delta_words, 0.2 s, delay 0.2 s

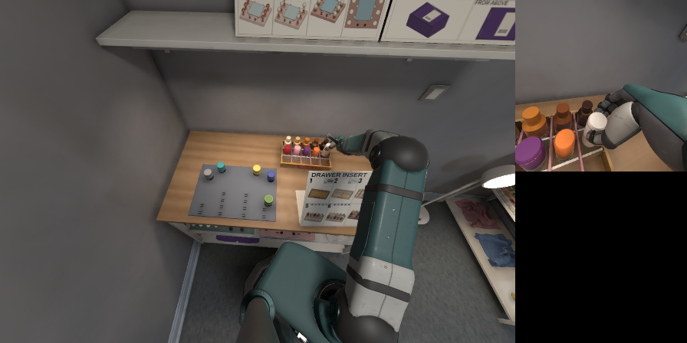R 395 730 617, -29 90 32, 74 0 68, 30, tips 15 23 124, 24 68 125, 7 69 125. Base. Head 35 58. Camera 850, 0 85 53, 100 0 0

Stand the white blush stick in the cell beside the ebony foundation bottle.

R down 36 away 1 ccw 1 tipright 1 close 15t501512497i499492498m500495499 B500500500
